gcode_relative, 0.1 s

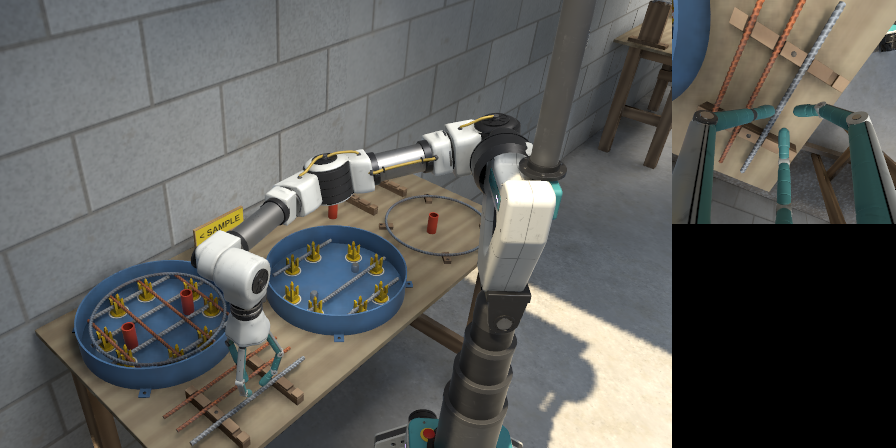R 531 219 74, -1 -1 -100, -77 64 0, 28, tips 0 -20 200, 17 10 199, -18 10 199. Base. Camera 354 1059 1073, 2 -82 -57, -100 -5 4

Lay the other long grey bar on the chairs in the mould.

G91 G1 X0.0 Y0.0 Z0.0 A0.0 B0.0 C0.0 S28.3
